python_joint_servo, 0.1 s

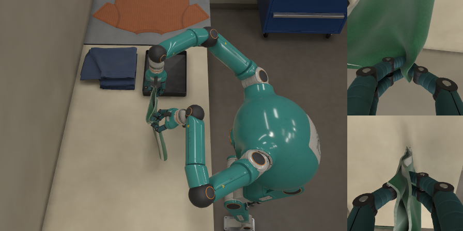R joints 161 45 -99 66 -53 99 46, 541 -42 314, 7 4 -100, -99 -13 -8, 0, tips 0 -10 146, 12 7 148, -12 8 148. L joints 143 80 -66 124 87 -83 -11, 513 124 319, 71 -21 -67, 10 98 -19, 0, tips 0 10 146, 12 -6 147, -12 -8 147. Torso joints 338. Base. Camera 306 1023 1651, 8 -58 -81, -99 -14 0
right.servo_j([2.804, 0.783, -1.720, 1.144, -0.917, 1.721, 0.795])
right.gripper.move(0.000)
right.move_thumb(0.000, -0.010, 0.146)
right.move_index(0.012, 0.007, 0.148)
right.move_middle(-0.012, 0.008, 0.148)
left.servo_j([2.490, 1.395, -1.151, 2.160, 1.510, -1.444, -0.197])
left.gripper.move(0.000)
left.move_thumb(0.000, 0.010, 0.146)
left.move_index(0.012, -0.006, 0.147)
left.move_middle(-0.012, -0.008, 0.147)
torso.move(0.338)
base.move(0.000, 0.000, 0.000)

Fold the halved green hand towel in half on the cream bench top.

right.servo_j([2.815, 0.763, -1.728, 1.123, -0.928, 1.747, 0.789])
right.move_thumb(0.000, 0.008, 0.137)
right.move_index(0.012, -0.007, 0.141)
right.move_middle(-0.012, -0.007, 0.141)
left.servo_j([2.475, 1.406, -1.144, 2.157, 1.525, -1.421, -0.190])
left.move_thumb(0.000, -0.007, 0.138)
left.move_index(0.012, 0.006, 0.141)
left.move_middle(-0.012, 0.005, 0.141)
